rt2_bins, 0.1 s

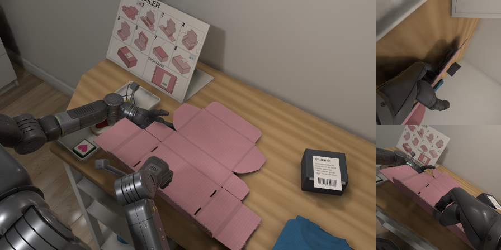R 350 -107 126, 6 26 -96, 97 23 12, 0, tips 17 38 123, 21 51 125, 5 49 125, -12 46 120, -28 49 109. L 585 28 79, 17 -87 45, -37 37 85, 78, tips 15 0 124, 21 -93 125, 4 -93 125, -12 -93 122, -27 -91 108. Base. Camera -38 -626 1047, 49 46 -74, 68 -73 -1

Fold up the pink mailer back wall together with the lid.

0 127 130 122 124 125 128 255 128 128 128 128 128 128 128 128 128 128 128 128 128 128 128 125 127 129 131 115 124 48 128 128 128 128 128 128 128 128 128 128 128 128 128 128 128 128 128 128
